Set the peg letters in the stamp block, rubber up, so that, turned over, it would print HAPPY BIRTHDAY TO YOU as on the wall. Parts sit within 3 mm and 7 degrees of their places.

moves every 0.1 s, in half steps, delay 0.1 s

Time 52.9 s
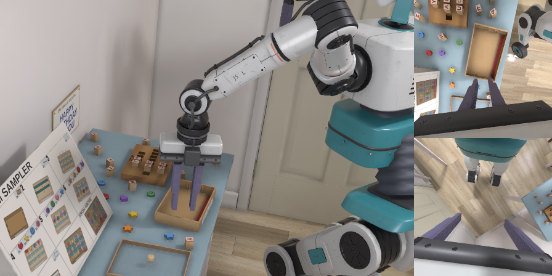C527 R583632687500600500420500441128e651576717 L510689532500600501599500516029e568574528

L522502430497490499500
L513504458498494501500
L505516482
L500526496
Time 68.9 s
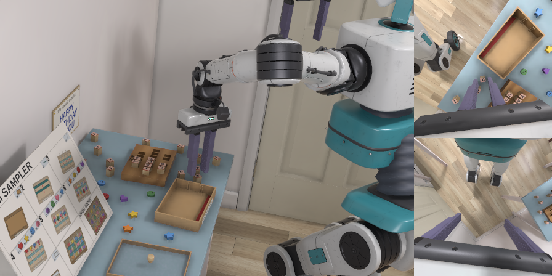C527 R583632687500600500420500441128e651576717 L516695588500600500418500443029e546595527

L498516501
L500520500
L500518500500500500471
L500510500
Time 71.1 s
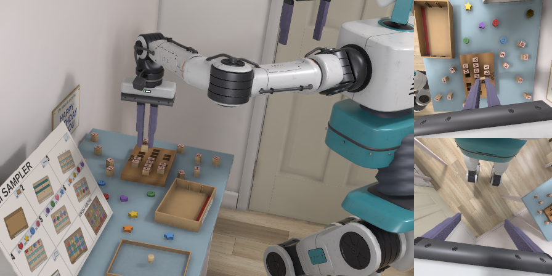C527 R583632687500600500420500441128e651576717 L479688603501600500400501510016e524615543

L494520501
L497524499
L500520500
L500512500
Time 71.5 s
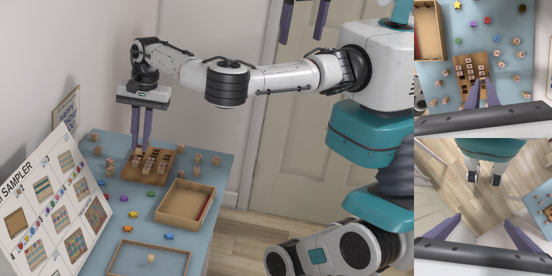C527 R583632687500600500420500441128e651576717 L477692603500600500401500512016e523616544

L500504500
hold
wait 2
L501502502500502500500
L503506501
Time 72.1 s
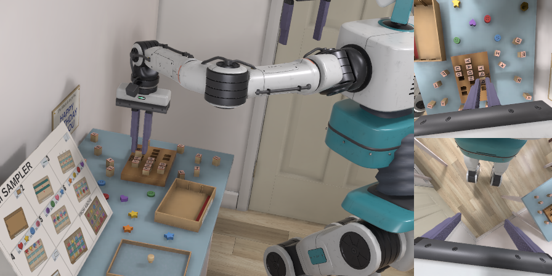C527 R583632687500600500420500441128e651576717 L477693603500600500401500512016e523616544

L503512501
L500516500
L500518500
L503520501
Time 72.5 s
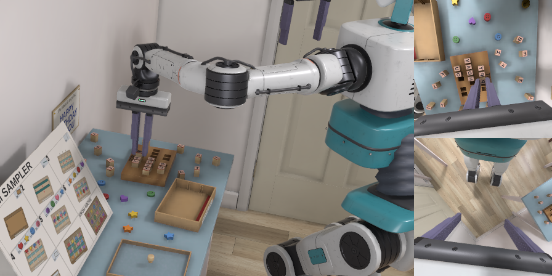C527 R583632687500600500420500441128e651576717 L478695603500600500401500513016e523616544

L504530500
L506534499
L506532499
hold
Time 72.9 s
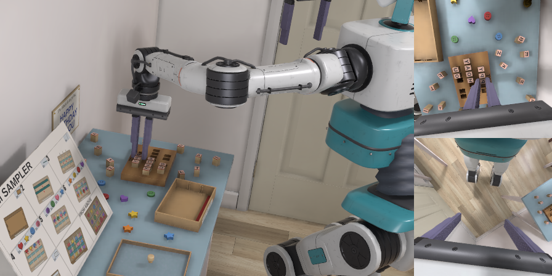C527 R583632687500600500420500441128e651576717 L478697603498600500401498512016e523616544

hold
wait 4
L504516500
L502504499500502496510
L500502500501502497507
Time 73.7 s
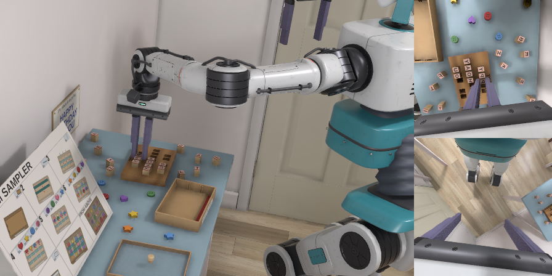C527 R583633687500600500420500441128e651576717 L478697603500600500401500513016e523616544

hold
hold
L500500500
hold
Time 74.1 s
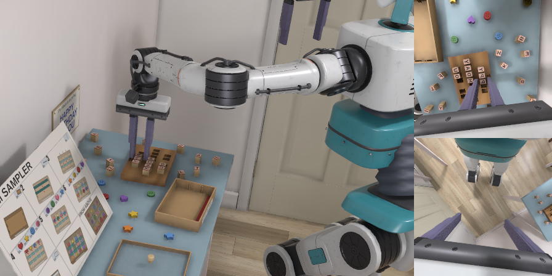C527 R583632687500600500420500441128e651576717 L478697603500600500401500513023e523616544

L500498500
L500490500
L501480502500498500500
L508470503500492500500
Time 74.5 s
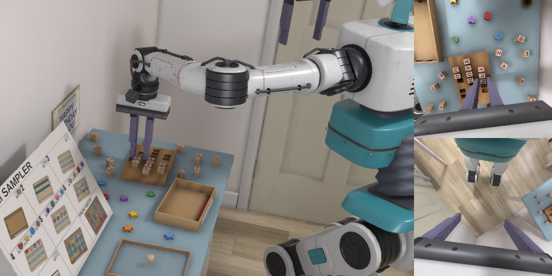C527 R583632687500600500420500441128e651576717 L478695603500600501401500513023e523616544

L518464505499482498506
L537474511499462498500
L556490520500440500500
L571498523500424500500
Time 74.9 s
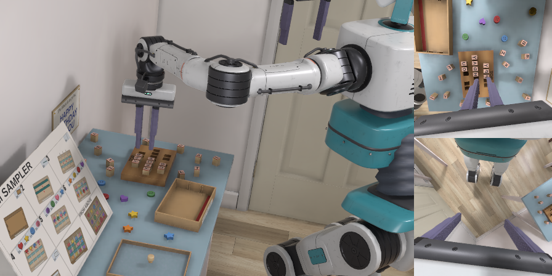C527 R583632687500600500420500441128e651576717 L484689605500600500400500491029e525613542

L581500525500414500500
L585502528499410498500
L585502528501410497500
L579500526501416497500
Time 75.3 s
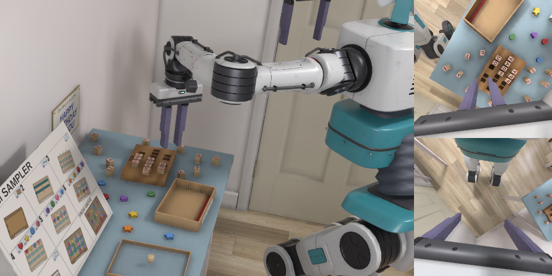C527 R583632687500600500420500441128e651576717 L504689612499600500432500426029e526612540

L568500521499426498500
L547502515499446498500
L529504510502468499500
L513516505502486499500
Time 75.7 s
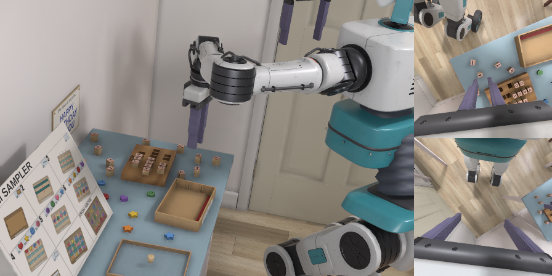C527 R583632687500600500420500441128e651576717 L515689615499600499467499406029e526612541

L504526500
L500526500
L500518500
L500510500
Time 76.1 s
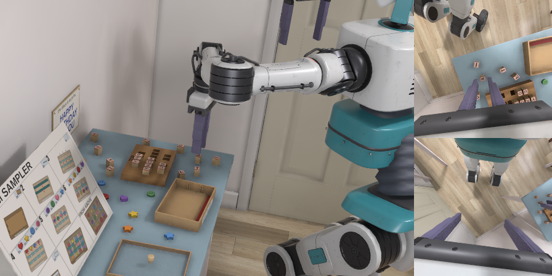C527 R583632687500600500420500441128e651576717 L516694615500600500470500405029e525613542

hold
hold
hold
L500508500
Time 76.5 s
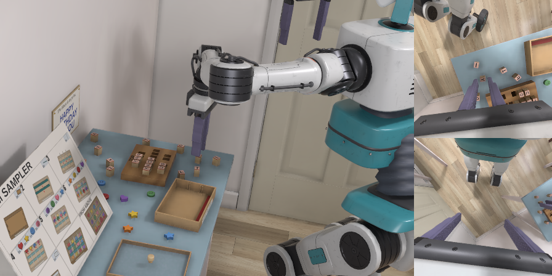C527 R583632687500600500420500441128e651576717 L516695615500600500470500405029e525613542

L500516500500498500500
L500520500
L500518500500500500471
hold
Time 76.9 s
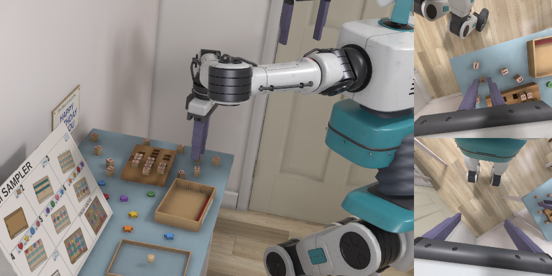C527 R583632687500600500420500441128e651576717 L516699615500600500470500404029e524614543

L500502500
hold
hold
L500492500
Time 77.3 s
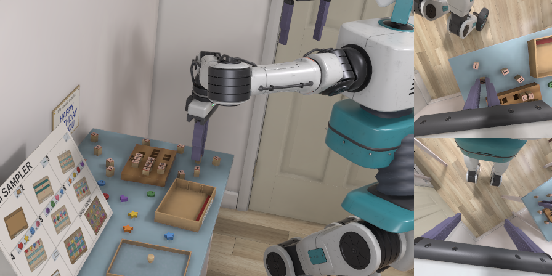C527 R583632687500600500420500441128e651576717 L516699615500600500470500404016e524614543

L500478500
L497458499500504500500
L493446495500512500500
L482456486500532500500e513490485
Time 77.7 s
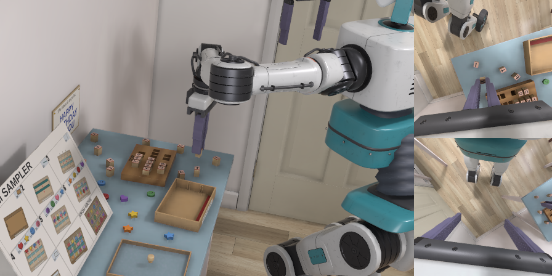C527 R583632687500600500420500441128e651576717 L515691615500600500466500406016e526612541

L472474478500554500500e515492484
L460490468500576500500
L453498463500590500500
L448500461498596501500
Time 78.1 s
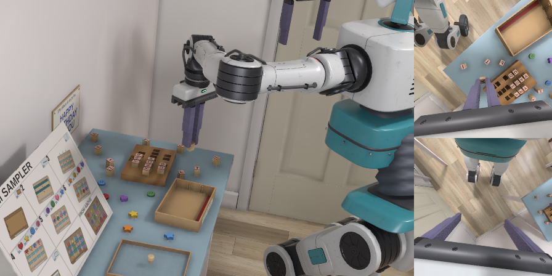C527 R583632687500600500420500441128e651576717 L505687607500600501417501444016e530609537

L448500461498596501500
L453502463498588501500
L459500466501578502500
L472500478501554502500
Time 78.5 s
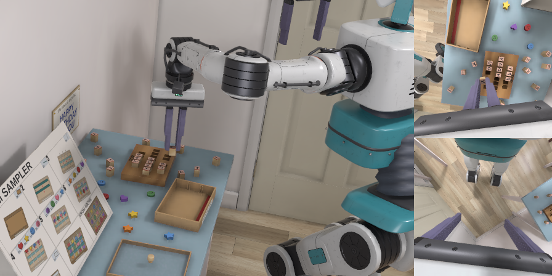C527 R583632687500600500420500441128e651576717 L496688600500600500400500499016e532606535

L485502487498530501500
L495512494498514501500
L497522499
L500522500
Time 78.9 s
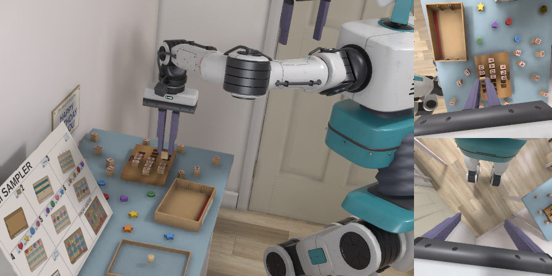C527 R583632687500600500420500441128e651576717 L494690598500600500401500513016e532606535

L501518502
L500510500
L500504500
hold
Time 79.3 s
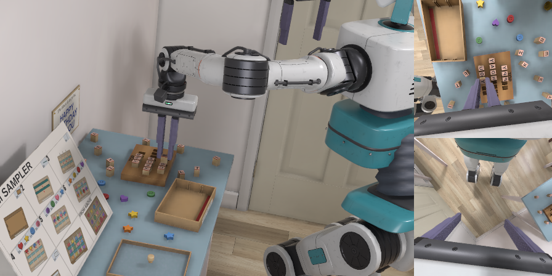C527 R583632687500600500420500441128e651576717 L494693598500600500401500513016e531607536

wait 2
L499504503
L499510503
L500518500
L500522500
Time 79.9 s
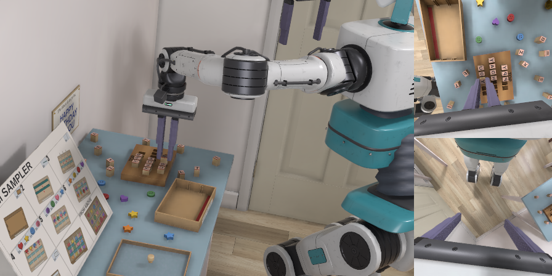C527 R583632687500600500420500441128e651576717 L494694599500600500401500513016e531607536

L503528501
L506534499
L506530499
L506528499501500497500
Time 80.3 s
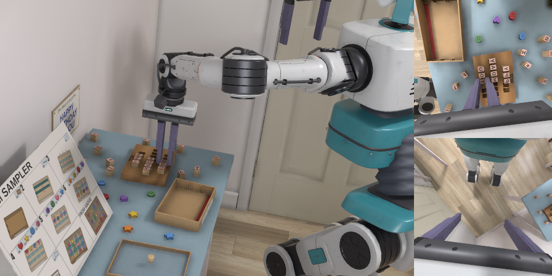C527 R583632687500600500420500441128e651576717 L494697598499600500401499513016e530607536

hold
hold
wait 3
L504516500
L500504500501500497510
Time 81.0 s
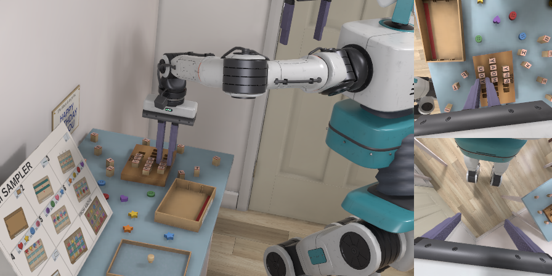C527 R583632687500600500420500441128e651576717 L494697598499600500401499512016e531607536

L500502500501500497507
hold
hold
hold
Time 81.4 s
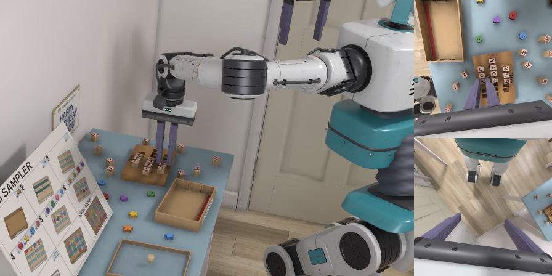C527 R583632687500600500420500441128e651576717 L494697598500600500401500512023e531607536

hold
L500498500
L500490500
L500480500500502500500
L504468500498508501500
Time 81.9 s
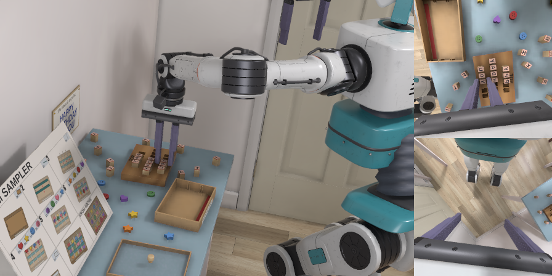C527 R583632687500600500420500441128e651576717 L494695598500600500401500513023e531607536

L511464499500518500506e509500491
L521476499500540500500
L533490500500562500500
L544498499500578500500
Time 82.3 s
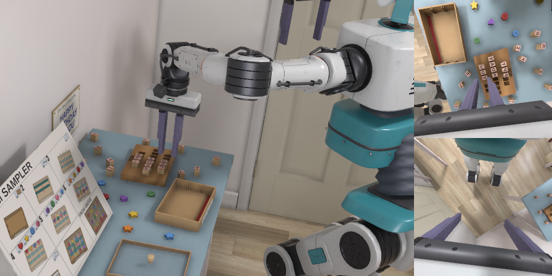C527 R583632687500600500420500441128e651576717 L498689598500600500406500535029e534605534

L549500496500588500500
L549502496500590500500
L548502499500590500500
L546500498499584498500
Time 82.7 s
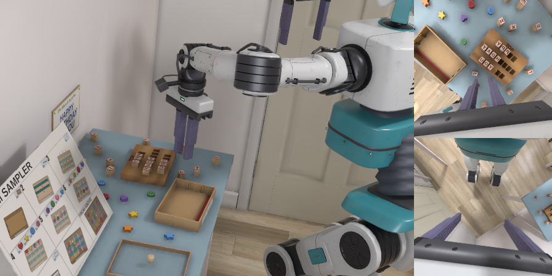C527 R583632687500600500420500441128e651576717 L509689598499600500448500586029e538602531

L541500498499574498500
L529502500500552500500e511500490
L516504501500530500500
L507516501499514498500
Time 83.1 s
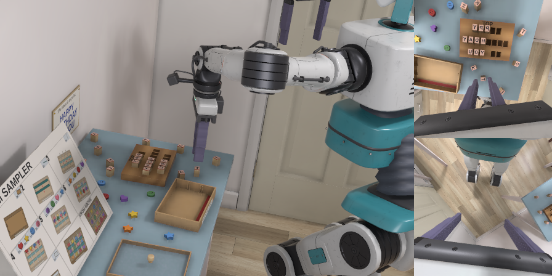C527 R583632687500600500420500441128e651576717 L516690598499600500494500600029e540601529

L502526499
L499526498
L500518500
hold
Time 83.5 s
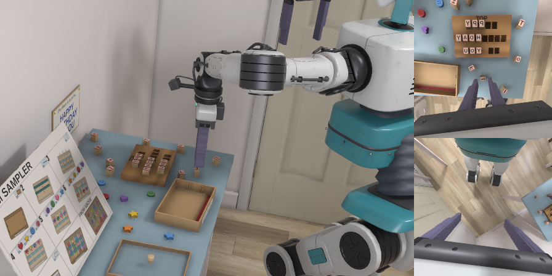C527 R583632687500600500420500441128e651576717 L517694597500600500498501600029e538602530

L500502500
hold
hold
L500508500
L501518502
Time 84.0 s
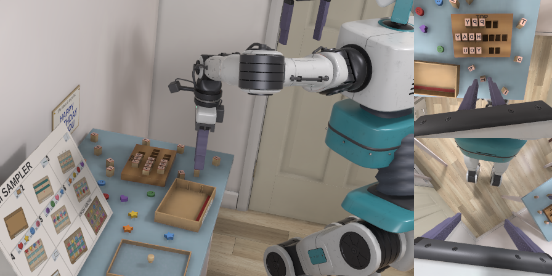C527 R583632687500600500420500441128e651576717 L517695597500600500498500600029e538602531

L501520502
L500518500500500500471
hold
L500504500
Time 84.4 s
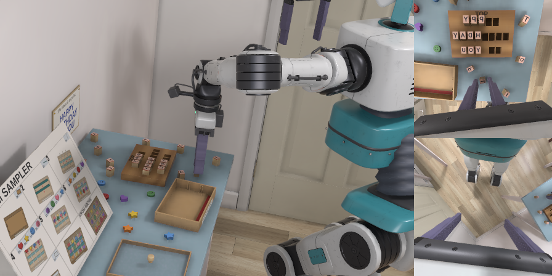C527 R583632687500600500420500441128e651576717 L517699598500600500498500600029e537603532

hold
hold
hold
L499498498
L499490498
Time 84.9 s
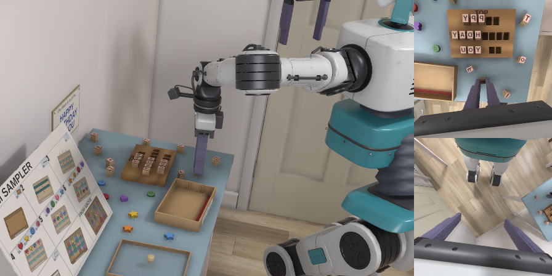C527 R583632687500600500420500441128e651576717 L517699598500600500498500600016e537603532

L500478500
L498458501500496500500
L490446503500488500500
L474456506500468500500
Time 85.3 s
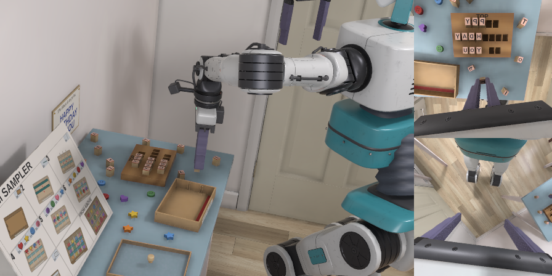C527 R583632687500600500420500441128e651576717 L516692598500600500495500600016e539601530

L458476509500444500500
L444492513500424500500
L434498514500410500500
L427500515500404500500
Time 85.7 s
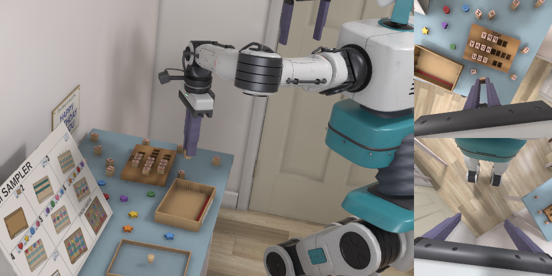C527 R583632687500600500420500441128e651576717 L506688600500600500450500587016e534604533

L427500515501404502500
L434502514499412503500
L442500513499422503500
L460500508501444502500
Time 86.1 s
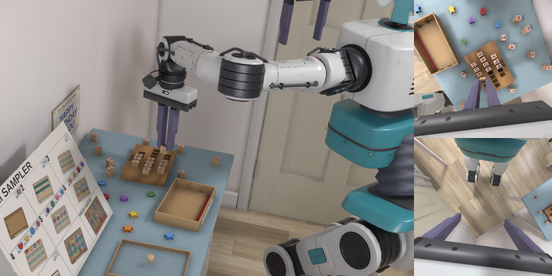C527 R583632687500600500420500441128e651576717 L491688603500600500406500534016e527611539

L478502504500470500500
L490512503500488500500
L498522501
L500522500
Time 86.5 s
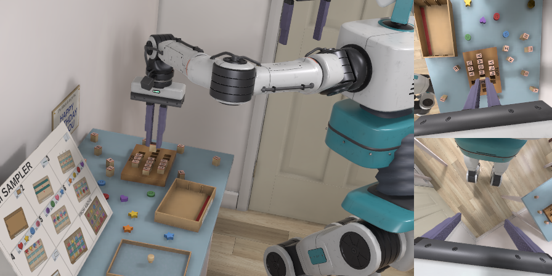C527 R583632687500600500420500441128e651576717 L486690604500600500401500513016e526613541

L500518500
L500512500
hold
hold
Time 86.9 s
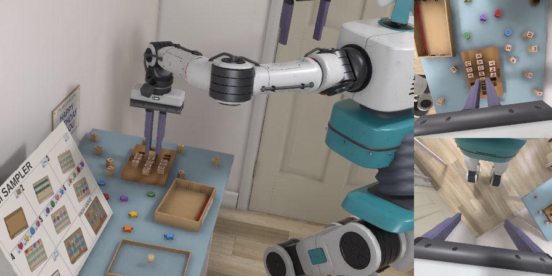C527 R583632687500600500420500441128e651576717 L486693604500600500401500513016e525613541

hold
hold
L500504500500498500500
L500510500
L500518500
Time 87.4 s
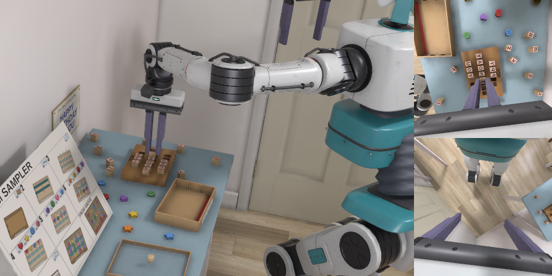C527 R583632687500600500420500441128e651576717 L486694604500600500401500512016e525613541

L500524500
L504528498
L506536499
L506534499
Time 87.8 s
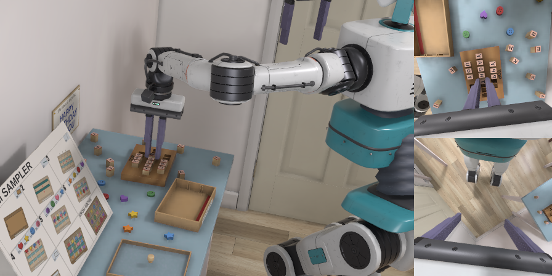C527 R583632687500600500420500441128e651576717 L486697604499600500401499512016e525613542

L506528499
hold
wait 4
L504516498
L500504500499500498510
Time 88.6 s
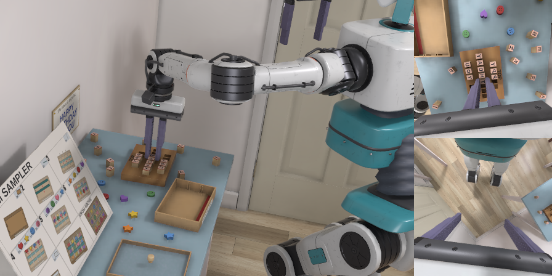C527 R583632687500600500420500441128e651576717 L486697604499600500401499512016e525613541

L500502500499500498507
hold
hold
L500498500
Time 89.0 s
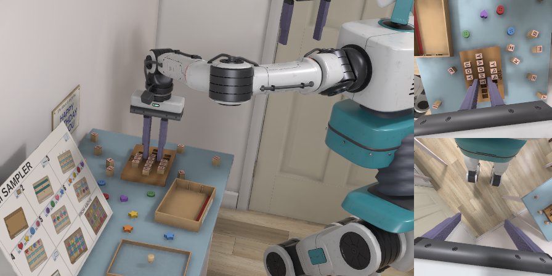C527 R583632687500600500420500441128e651576717 L486697604500600500401500512023e525613542

L500488500
L498478501500498500500
L490468503500490500500
L476464505500478500506
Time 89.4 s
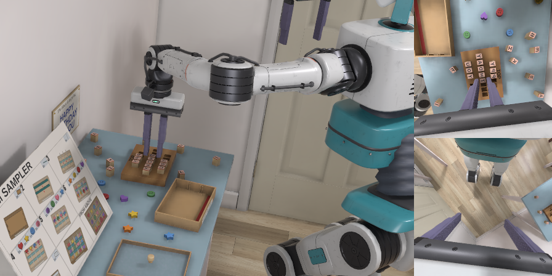C527 R583632687500600500420500441128e651576717 L485691604500600500400500506023e525613542

L449476509500456500500
L425492514500432500500
L409500519500416500500
L400500519500410500500e460550573
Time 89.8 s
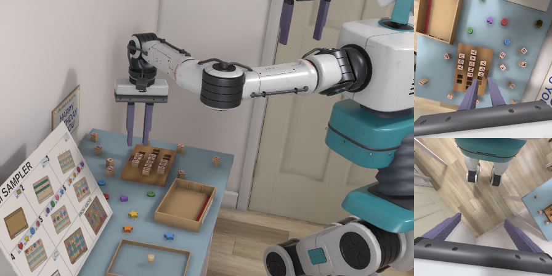C527 R583632687500600500420500441128e651576717 L470689607500600500408500462029e519622550

L400502519500410500500
L407500518499416503500
L433502512497438504500
L455504508499460503500
